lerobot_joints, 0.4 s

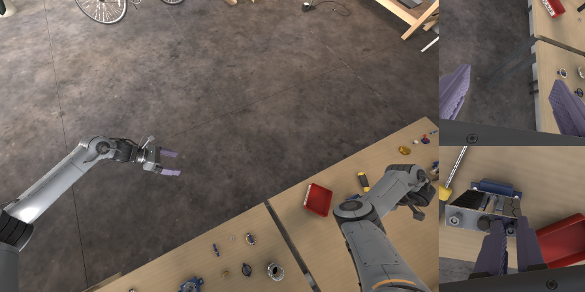R joints 31 18 67 55 75 -68 174, 287 -672 149, -1 0 -100, -72 69 0, 16. L joints 42 50 -63 83 -57 24 -133, 462 171 260, -4 -80 -59, -89 -24 38, 94. Torso joints 713. Base. Camera 219 -2 972, 40 -2 -92, -4 -100 0
{"right_j1.pos": 30.8, "right_j2.pos": 18.2, "right_j3.pos": 66.5, "right_j4.pos": 55.2, "right_j5.pos": 75.3, "right_j6.pos": -67.6, "right_j7.pos": 173.7, "right_grip.pos": 17, "left_j1.pos": 42.2, "left_j2.pos": 49.7, "left_j3.pos": -62.8, "left_j4.pos": 82.9, "left_j5.pos": -56.5, "left_j6.pos": 24.2, "left_j7.pos": -133.0, "left_grip.pos": 100, "t1.pos": 712.6, "forward.pos": 0.0, "left.pos": 0.0, "turn_left.pos": 0.0}

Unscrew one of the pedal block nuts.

{"right_j1.pos": 31.0, "right_j2.pos": 18.3, "right_j3.pos": 66.8, "right_j4.pos": 55.0, "right_j5.pos": 75.3, "right_j6.pos": -67.4, "right_j7.pos": 173.6, "right_grip.pos": 0, "left_j1.pos": 42.2, "left_j2.pos": 49.7, "left_j3.pos": -62.8, "left_j4.pos": 82.9, "left_j5.pos": -56.5, "left_j6.pos": 24.2, "left_j7.pos": -133.0, "left_grip.pos": 100, "t1.pos": 712.6, "forward.pos": 0.0, "left.pos": 0.0, "turn_left.pos": 0.0}
